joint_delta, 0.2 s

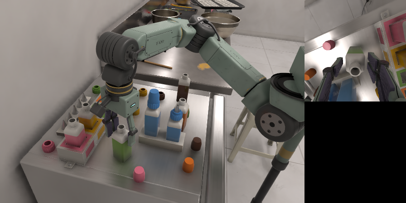R joints 38 112 -77 106 -65 96 4, 650 154 91, 0 0 -100, 93 -38 0, 60. Torso joints 573. Base. Camera 466 581 538, 19 -79 -58, -96 -26 5

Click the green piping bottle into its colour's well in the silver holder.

R502491490512489488504500 B500500500
